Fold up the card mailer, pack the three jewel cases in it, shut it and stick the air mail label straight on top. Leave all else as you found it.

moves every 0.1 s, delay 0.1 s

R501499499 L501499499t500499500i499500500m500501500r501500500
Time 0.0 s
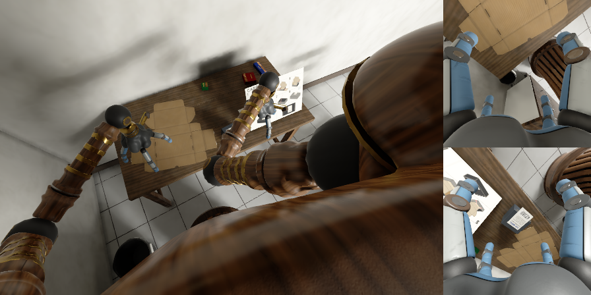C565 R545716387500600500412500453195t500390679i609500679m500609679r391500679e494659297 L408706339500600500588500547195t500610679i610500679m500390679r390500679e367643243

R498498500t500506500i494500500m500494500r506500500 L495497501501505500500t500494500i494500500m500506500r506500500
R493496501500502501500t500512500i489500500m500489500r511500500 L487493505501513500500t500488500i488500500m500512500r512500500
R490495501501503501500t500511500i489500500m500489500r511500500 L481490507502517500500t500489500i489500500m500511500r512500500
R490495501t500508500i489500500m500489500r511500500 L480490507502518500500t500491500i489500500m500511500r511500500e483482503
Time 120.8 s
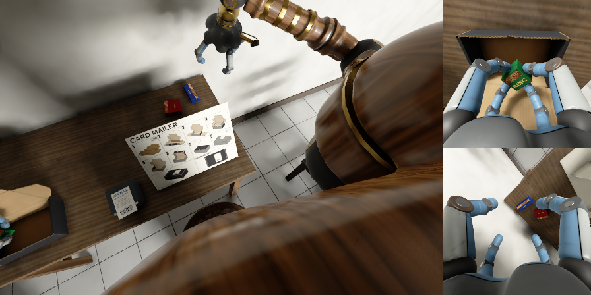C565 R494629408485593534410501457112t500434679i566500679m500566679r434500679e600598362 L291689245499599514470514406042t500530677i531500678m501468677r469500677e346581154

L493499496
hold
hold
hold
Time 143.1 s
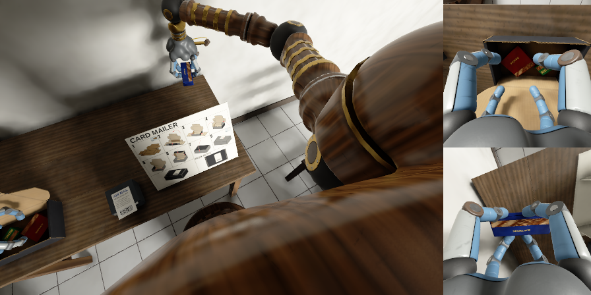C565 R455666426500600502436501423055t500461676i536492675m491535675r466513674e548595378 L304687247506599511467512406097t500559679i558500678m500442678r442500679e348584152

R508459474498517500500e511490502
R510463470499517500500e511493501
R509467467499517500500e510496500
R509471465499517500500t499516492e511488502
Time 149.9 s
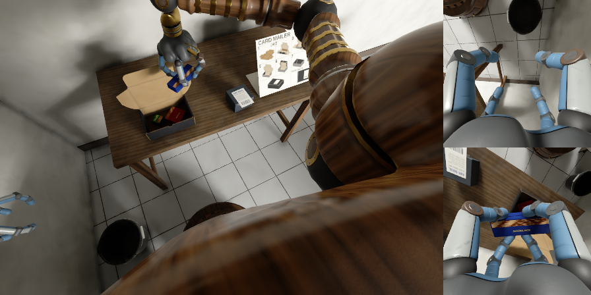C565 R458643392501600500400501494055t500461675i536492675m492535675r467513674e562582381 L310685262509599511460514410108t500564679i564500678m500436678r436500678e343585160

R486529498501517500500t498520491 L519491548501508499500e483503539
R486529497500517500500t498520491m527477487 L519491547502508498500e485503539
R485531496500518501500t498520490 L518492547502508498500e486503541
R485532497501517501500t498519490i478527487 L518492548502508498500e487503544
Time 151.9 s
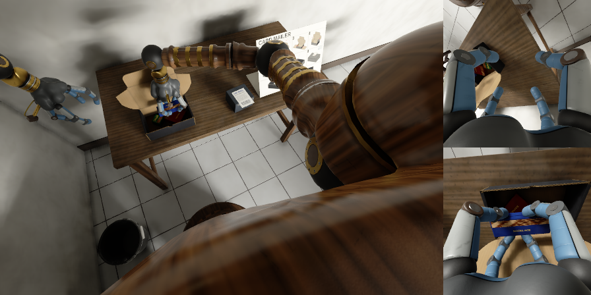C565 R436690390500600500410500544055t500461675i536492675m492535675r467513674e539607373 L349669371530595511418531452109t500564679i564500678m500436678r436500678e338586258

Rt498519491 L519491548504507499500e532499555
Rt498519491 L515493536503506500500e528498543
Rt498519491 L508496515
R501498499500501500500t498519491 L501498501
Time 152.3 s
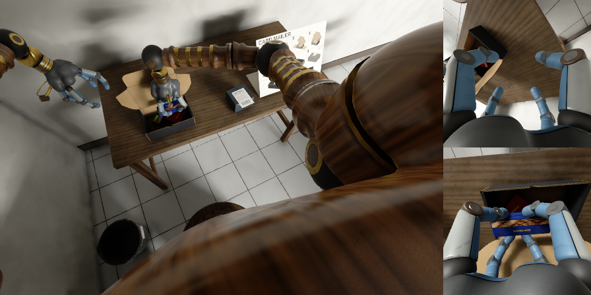C566 R436690390500600500410500544055t500461675i536492675m492535675r467513674e539607372 L355666389533594510414534462109t500564679i564500678m500436678r436500678e350585278

R500498498t498519491
Rt498519491 L500499498
Rt498519491
Rt498519491
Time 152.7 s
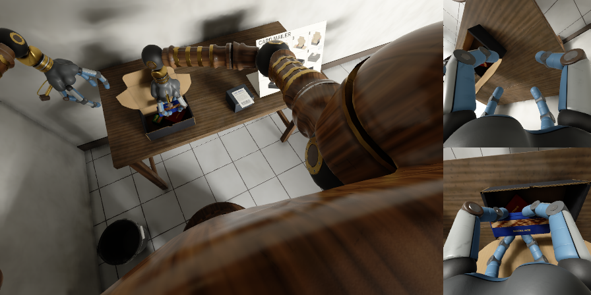C565 R436689390500600500410500544055t500461675i536492675m492535675r467513674e539607373 L355666389532594511414534462109t500564679i564500678m500436678r436500678e350585279

R501500500t498519491
Rt498519491 L501499499
Rt498519491
Rt498519491
Rt498519491
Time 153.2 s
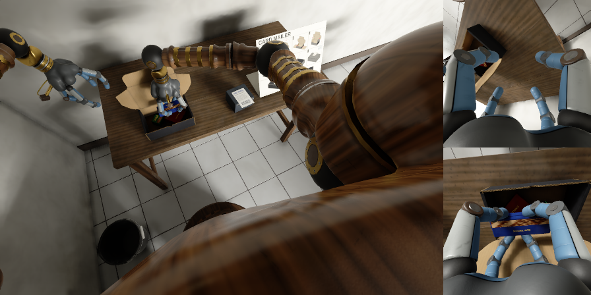C565 R436690390500600500410500544055t500461675i536492675m492535675r467513674e539607373 L355666389532594511414534462109t500564679i564500678m500436678r436500678e350585278

R500501500t498519491
R499511503t498519491
R498522505t498519491
R499525504t498519491
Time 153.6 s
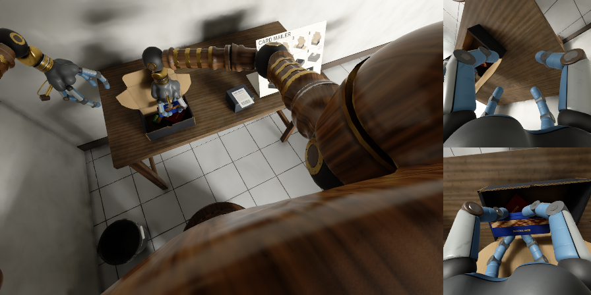C565 R436694391500600500410500545055t500461675i536492675m492535675r467513674e538608372 L355666389532594511414534462109t500564679i564500678m500436678r436500678e350585279

R500522502t498519491e492507496
R501519500t498519491
R501515499t498519491
R501512499t498519491
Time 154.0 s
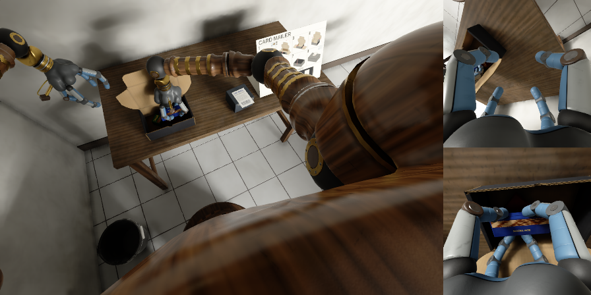C565 R435704392500600500410500545055t500461675i536492675m492535675r467513674e536612370 L355666389532594511414534462109t500564679i564500678m500436678r436500678e350585278

R501508500t498519491
R501504499t498519491
Rt498519491
Rt498519491
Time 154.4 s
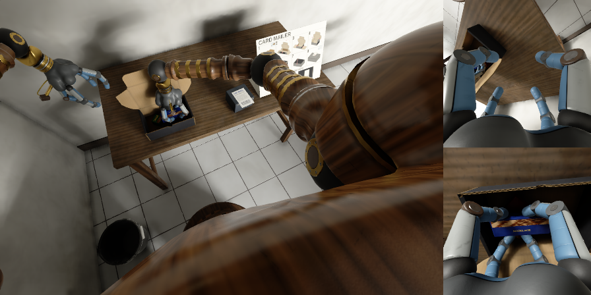C565 R435707392500600500410500544055t500461675i536492675m492535674r467513674e535614369 L355666389532594511414534462109t500564679i564500678m500436678r436500678e350585278

Rt498519491
Rt498519491
Rt498519491 L501499499
Rt499510496i487510495m510487495r511485496
Rt500501500i499500500m500499500r501500500
Rt500499500i501500500m500501500r499500500
Rt500499499i502502500m501502500r499499500
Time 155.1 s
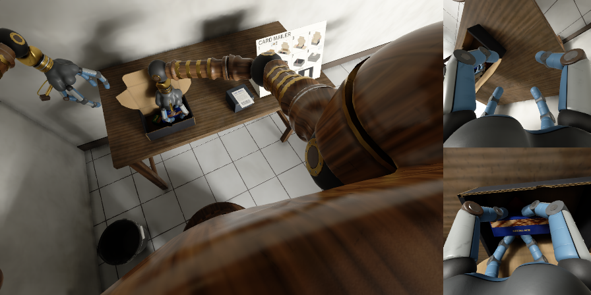C565 R435707392500600500410500545056t500460676i536490675m491535675r466514674e536614369 L355666389532594511414534462109t500564679i564500678m500436678r436500678e350585279

Rt500498499i503502500m502502500r499498500
Rt500498500i503502501m502502500r498498500
Rt500489501i513505502m505513502r485496502
Rt500486502i517505503m505518503r480488503
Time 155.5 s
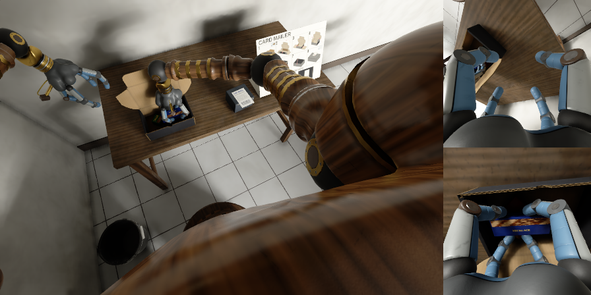C565 R435707392500600500410500544063t500456676i540491675m491539675r463514674e535614369 L355666389532594511414534462109t500564679i564500678m500436678r436500678e350585279

Rt500488502i516508503m508515503r482487503
Rt500497502i507505502m505507502r492491502
hold
Rr501499501
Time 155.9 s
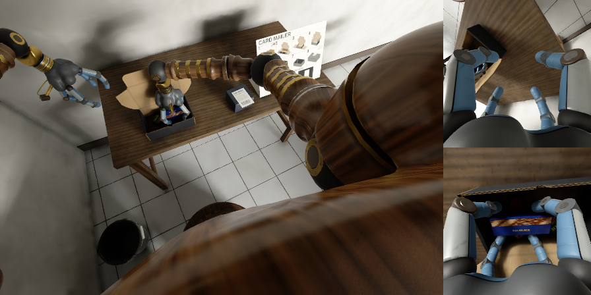C565 R435707392500600500410500544091t500444678i556499678m499555678r444501678e535614369 L355666389532594511414534462109t500564679i564500678m500436678r436500678e350585279

Ri499501500m501500500
hold
Rr500499500
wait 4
R501483498
R503467497e503486507
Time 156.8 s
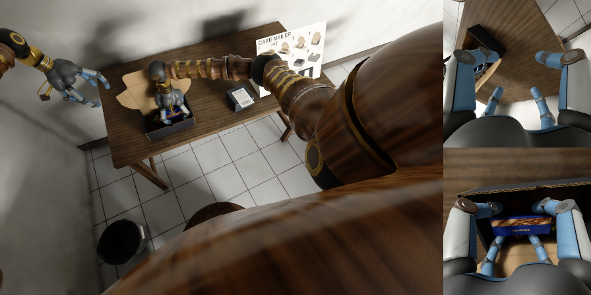C565 R435706392500600500410500544090t500445679i555500678m500555679r445500679e535614369 L355666389532594511414534462109t500564679i564500678m500436678r436500678e350585279

R507461496e508482509
R514462495500499500500t500497500i503500500m500503500r497500500
R526468501499494502500t500491500i509500500m500509500r491500500
R537475509498489504500t500491500i510500500m500509500r491500500
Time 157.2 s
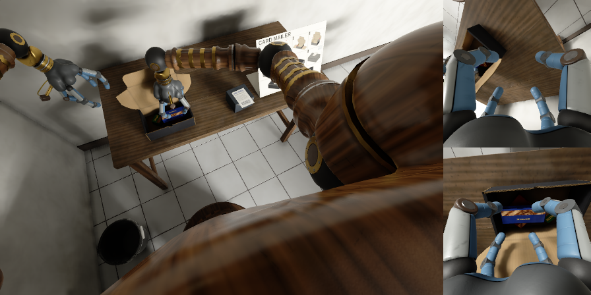C565 R440690390499600501410499543093t500444679i556500678m500556679r444500679e541608373 L355666389532594511414534462109t500564679i564500678m500436678r436500678e350585279

R543481515497486505500e544492501
R545484518497485505500t500497500e544491499
R544486519497485506500e543494495
R543486518497484506500e541494493
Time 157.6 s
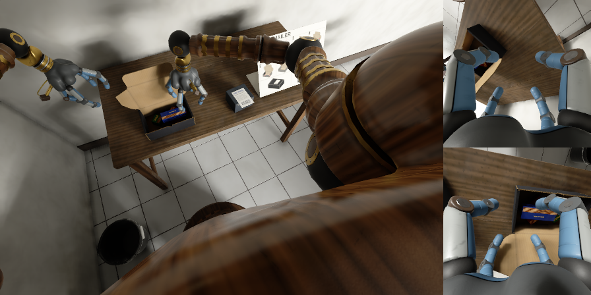C565 R458681397491600497403492522109t500436679i565500678m500564678r436500679e562604373 L355666389532594511414534462109t500564679i564500678m500436678r436500678e350585278

R542486519498484506500e538494492
R541486520499485506500e534495491
R536485523500485507500e526494493
R529485527500485507500
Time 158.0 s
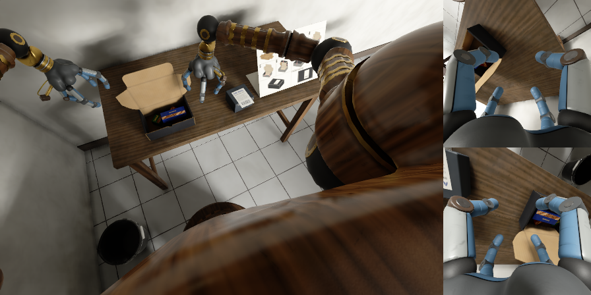C565 R476676406482598491402482498109t500435679i565500678m500564678r436500679e581602369 L355666390532594511414534462109t500564679i564500678m500436678r436500678e350585279

R519486533500485507500
R507487538500486507500
R493488541501488506500
R482490542502490505500e461489518
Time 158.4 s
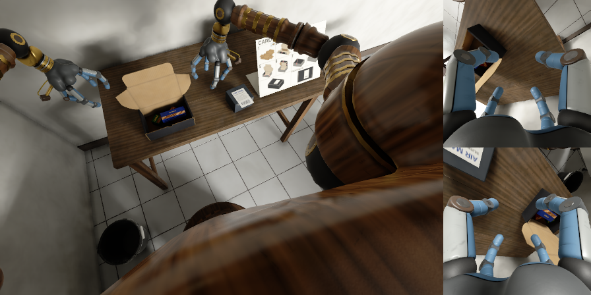C565 R481670422474595486407471476109t500435679i565500678m500564678r436500679e585599368 L355666390532594511414534462109t500564679i564500678m500436678r436500678e350585279

R476491541502491504500e454487519
R476491537502492504500e453489516
R485494521
hold
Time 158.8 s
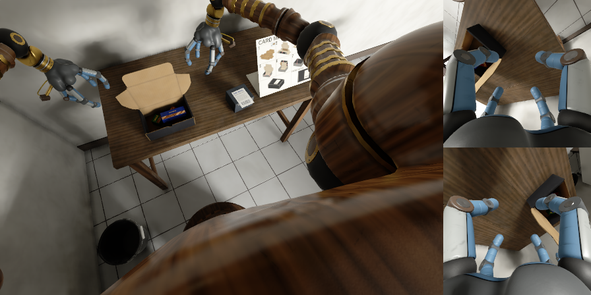C566 R472666439469594482414465464109t500435679i565500678m500564678r436500679e568594375 L355666389532594511414534462109t500564679i564500678m500436678r436500678e350585278

R501498498502500500500
hold
hold
R499500499
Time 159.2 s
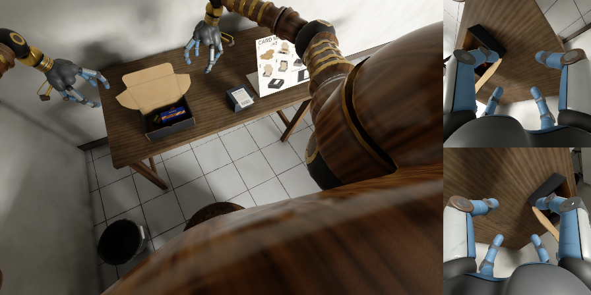C565 R472666440469594484414465463109t500435679i565500678m500564678r436500679e566594376 L355666389532594511414534462109t500564679i564500678m500436678r436500678e349585278

hold
R499499499
R498499499
hold
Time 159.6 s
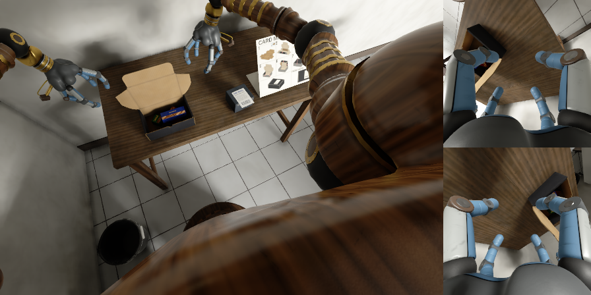C565 R472666440469594484414466463109t500435679i565500678m500564678r436500679e566594375 L355666389532594511414534462109t500564679i564500678m500436678r436500678e350585278

hold
hold
R486500491 L515500505
R471502485 L530502511
R466502483e476501503 L536503513
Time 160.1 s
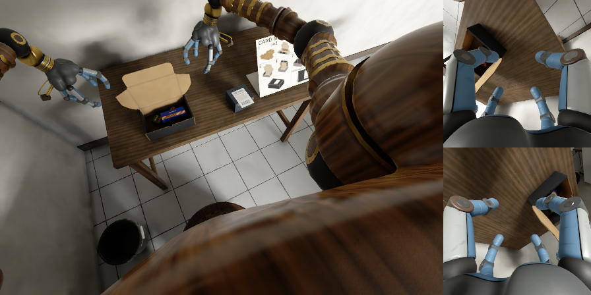C565 R469666439469594484414466463109t500435679i565500678m500564678r436500679e565594376 L357666390532594511414534462109t500564679i564500678m500436678r436500678e351585279

R467502483e476500503 L534502513
R467501482e476502502 L535501513
R466501482e474503502 L535501512
R467501483500501500500e474503501 L534502512
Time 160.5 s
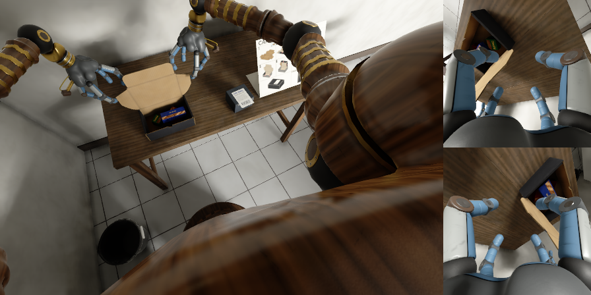C565 R454668432470594484414466463109t500435679i565500678m500564678r436500679e557595376 L373668397532594511414534462109t500564679i564500678m500436678r436500678e356586285

R470502484e475501501 L532502511
R481501490 L520500506
hold
hold
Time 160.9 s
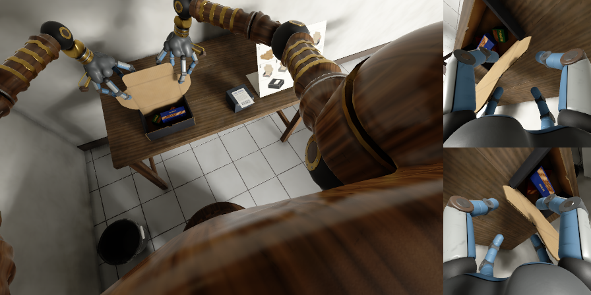C566 R441669426470594484413466464109t500435679i565500678m500564678r436500679e549595377 L386669402532594511414534462109t500564679i564500678m500436678r436500678e360587290

L500499498
hold
hold
R501499498 L499499498
L499499497
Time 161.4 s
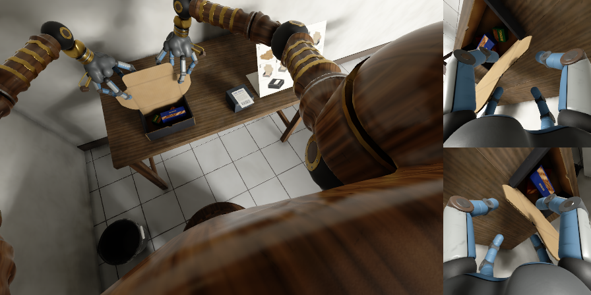C565 R441669426470594484413466464109t500435679i565500678m500564678r436500679e549595377 L385669402532594511414534462109t500564679i564500678m500436678r436500678e360587290

R501498498
hold
hold
hold
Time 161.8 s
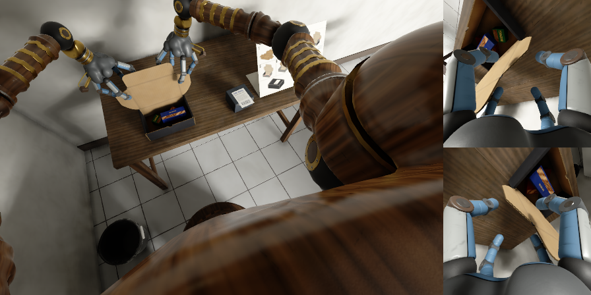C565 R442668426470594484413466464109t500435679i565500678m500564678r436500679e549595377 L385669402532594511414534462109t500564679i564500678m500436678r436500678e360587289

Rt500506500i495500500m500495500r505500500 Lt500494500i495500500m500505500r505500500
Rt500511500i489500500m500489500r511500500 Lt500489500i489500500m500511500r511500500
Rt500512500i488500500m500488500r512500500 Lt500488500i488500500m500511500r512500500
Rt500512500i488500500m500488500r512500500 Lt500488500i489500500m500511500r512500500
Rt500512500i489500500m500488500r512500500 Lt500488500i489500500m500511500r512500500
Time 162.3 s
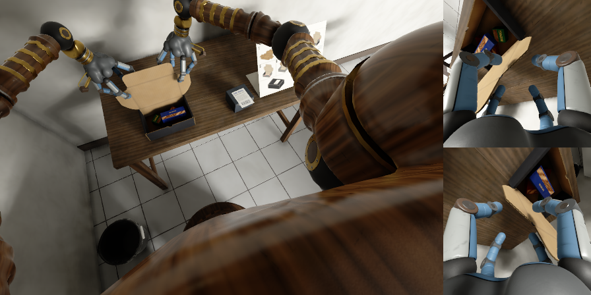C565 R442668426470594484413466464088t500447679i555500679m500554679r446500679e549595377 L385669402532594511414534462087t500553679i554500678m500446678r446500679e360587289

Rt500512500i489500500m500489500r512500500 Lt500489500i489500500m500511500r511500500
Rt500505500i490500500m500496500r505500500 Lt500495500i491500500m500510500r504500500
Rt500504500i496500500m500495500r505500500 Lt500497500i496500500m500504500r505500500
Rt500501500m500499500r501500500 Lm499500500r501500500
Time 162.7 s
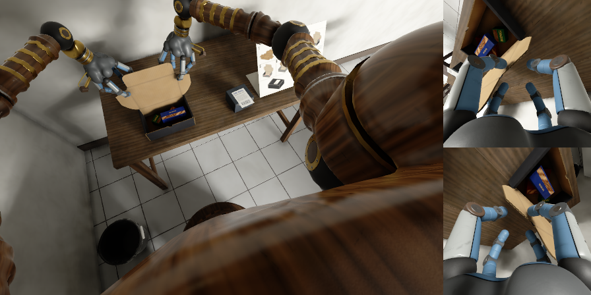C565 R442668426470594484413466464066t500458679i542500679m500544679r457500679e549595377 L385669402532594511414534462064t500542679i542500679m500458679r457500679e360587289

Rt500506498i495500498m500493498r507500498 Lt500494498i494500498m500505498r508500498
Rt500501500i498500500m500498500r502500500 Lt500489496i486500495m500513495r514500495
Rt500503499i496500499m500496499r504500499 Lt500487495i482500493m500517493r518500493
Rt500498501i501500501m500501501r498500501 Lt500505502i503500502m500497502r496500502
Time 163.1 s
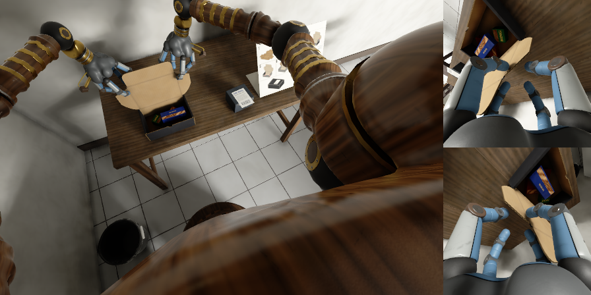C565 R442668426470594484413466464058t500462678i539500678m500539678r461500678e549595377 L385669402532594511414534462047t500533676i534500676m500466675r467500676e360587289

Li510500505
Rr498500501 Li513500506
Lt500503501i505500502
Li501500500
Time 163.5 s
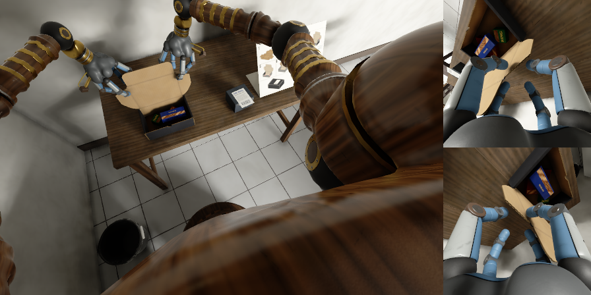C565 R442668426470594484413466464059t500461679i540500679m500540679r460500679e549595377 L385669402532594511414534462060t500540679i541500680m500461678r461500679e360587289

R501499498499504500500 L500499497499496499500i499500499
R502499497497511498500 L500499496497489498500e502499503
R503500496495516497500 L500499495495484498500
R503499495494517497500 L500499494494483498500
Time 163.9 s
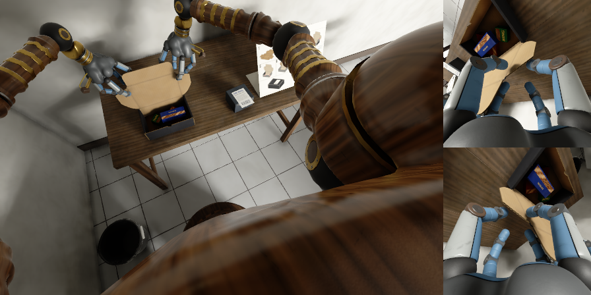C565 R442668426470594484409466475059t500461679i540500679m500540679r460500679e550596377 L385669401533594512420534451060t500540679i540500679m500460678r460500679e359587289

R504499496494517497500 L501500494494483498500
R504500497495517497500 L501500495494483498500
R503500496495517497500e498500500 L501499495494483498500
R502499496495517497500e498499500 L501499495494483498500
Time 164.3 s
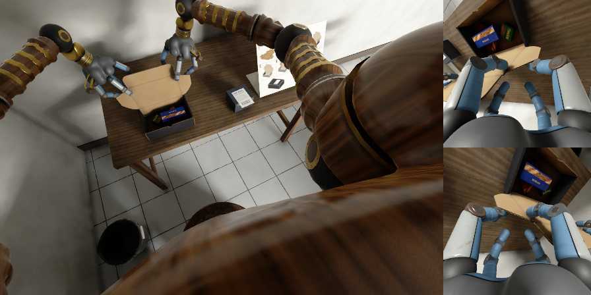C565 R444669424470594484405470504059t500461679i540500679m500540679r460500679e552597376 L385669399532594511437530428060t500540679i540500679m500460678r460500679e358587287

R502499495495517498500e498502500 L501500495494483498500
R501500495494517498500t500499500e497503499 L502500495494483498500t500499500
R501500495494518497500i498502500e495502500 L503500495495483498500
R500501495494518497500i498503500e495502500 L503500496495482497500i498497499e502499503
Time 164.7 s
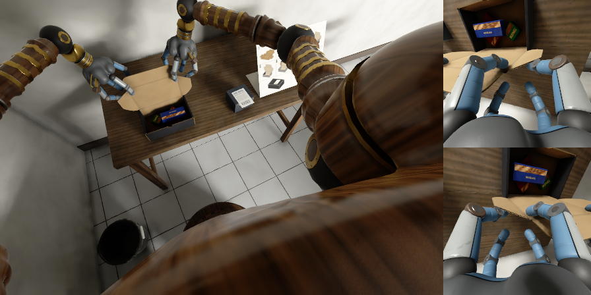C565 R444669423469594484408475531060t500460679i541498679m500540679r460500679e554597376 L385669398532594511459524412060t500540679i541502679m500460678r460500679e357586286

R499501494494517497500i498504500 L504500496494482497500i498496499
R498500494494517497500 L505500497494483498500
R496500491495517498500 L509501497494483498500i498495500
R492500487496515498500i498503499 L515500497495485498500
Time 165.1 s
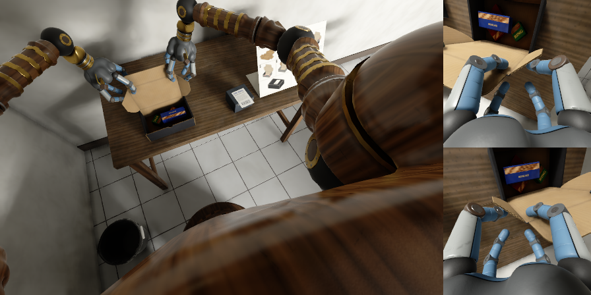C565 R444670421470594484419483556061t500459679i540499679m500540679r460500679e554598376 L387670396532594511485517403059t500540679i540501679m500460678r460500679e356586285

R488500485497509499500t500501500 L519499498498491499500
R485499484500499500500i499502500 L520499500501501500500t500500499
R485498486503491502500i501500500e487498502 L520498502503509500500e509500510
R484497487504487503500t500502500i501498501 L521497503504512501500i500499500
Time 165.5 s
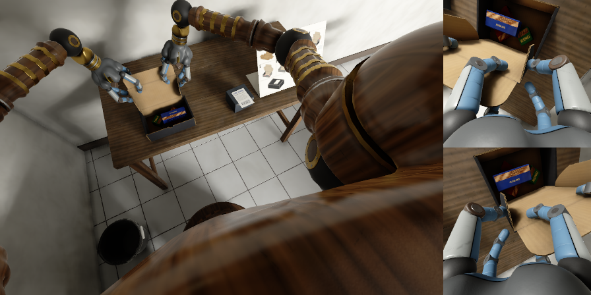C565 R439670416470594485423485562061t500459679i539502679m500540679r460500679e553600375 L394670396532594511491515401061t500541679i539498679m500460678r460500679e356586285

R487497489503490502500i501498500 L516497502504510501500t500499500i501501500
R494498494501495501500t500503499 L508498500i501502500
R499499498 L502499499501502500500t500498500i501502500
hold
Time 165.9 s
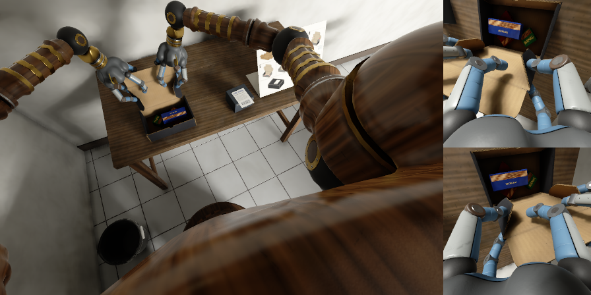C565 R435670413470594484416482552061t500459679i539500679m500540679r460500679e550599376 L399670397532594511480518404061t500541679i539499679m500460678r460500679e357585287

Lt500498500
R503499500500502500500t500502499 L497499498499497499500
R511499504499506499500 L489499494498492499500t500498499
R517498508498507499500 L482497491498491499500
